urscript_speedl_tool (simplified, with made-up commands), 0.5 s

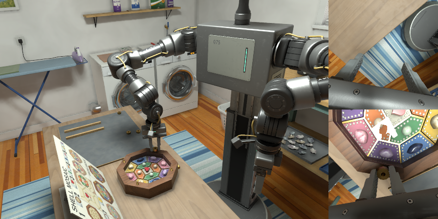R -75 688 940, 0 100 0, -99 0 -15, 24. L 272 549 565, -3 100 1, 42 0 91, 80. Base. Camera 763, -2 46 89, 100 5 0

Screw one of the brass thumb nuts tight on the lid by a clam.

right: speedl(in_tool([0.000, -0.001, 0.001, 0.00, 0.00, 1.21]), a=5)
right: rq_move(167)
left: speedl(in_tool([0.000, 0.000, 0.000, 0.00, 0.00, 0.00]), a=5)
left: rq_move(69)
set_base([0.000, 0.000, 0.000])
